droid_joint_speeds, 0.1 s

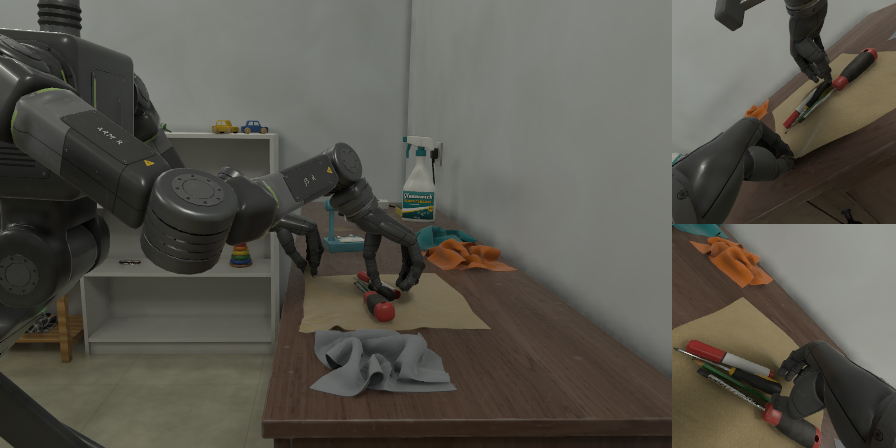R joints 60 24 -65 91 32 -74 49, 565 -64 839, 0 0 -100, 98 18 0, 27, tips 15 26 125, 21 67 126, 4 68 126, -12 68 121, -28 70 109. L joints 24 27 -55 126 -14 -85 59, 426 81 822, 31 0 -95, -95 1 -31, 0, tips 15 -42 125, 22 -55 127, 3 -48 126, -13 -47 122, -27 -49 110. Torso joints 276. Base. Camera 429 -964 1108, 5 98 -18, 100 -4 1

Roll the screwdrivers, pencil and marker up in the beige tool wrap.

[-0.03, -0.01, -0.01, -0.04, -0.03, 0.05, 0.00, 0.72, 0.000, 0.000, 0.000, 0.000, 0.000, 0.000, 0.000, 0.000, 0.000, 0.000, 0.000, 0.000, 0.000, 0.000, 0.000, 0.00, 0.00, 0.00, 0.00, 0.00, 0.00, 0.00, 1.00, 0.000, 0.000, 0.000, 0.000, 0.000, 0.000, 0.000, 0.000, 0.000, 0.000, 0.000, 0.000, 0.000, 0.000, 0.000, 0.000, 0.000, 0.000, 0.00]
